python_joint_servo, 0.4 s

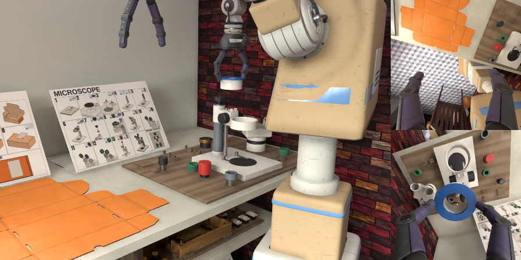R joints 137 29 -119 114 -70 34 118, 352 -230 313, 1 -1 -100, 59 81 0, 79, tips 0 -49 146, 0 46 147. L joints 159 24 -136 97 -79 57 -127, 350 291 438, 0 0 -100, 0 -100 0, 126, tips 0 75 146, 0 -74 147. Torso joints 531. Base. Camera -170 1021 452, 45 -86 -24, -88 -47 1
right.servo_j([2.394, 0.498, -2.069, 1.998, -1.219, 0.589, 2.059])
right.gripper.move(0.079)
right.move_thumb(0.000, -0.049, 0.146)
right.move_index(0.000, 0.046, 0.147)
left.servo_j([2.776, 0.423, -2.367, 1.700, -1.371, 0.996, -2.212])
left.gripper.move(0.126)
left.move_thumb(0.000, 0.075, 0.146)
left.move_index(0.000, -0.074, 0.147)
torso.move(0.531)
base.move(0.000, 0.000, 0.000)

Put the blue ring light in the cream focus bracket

right.servo_j([2.298, 0.429, -1.932, 2.312, -1.102, 0.437, 2.425])
right.gripper.move(0.064)
right.move_thumb(0.000, -0.031, 0.145)
right.move_index(0.000, 0.021, 0.144)
left.servo_j([2.774, 0.423, -2.367, 1.700, -1.369, 0.994, -2.211])
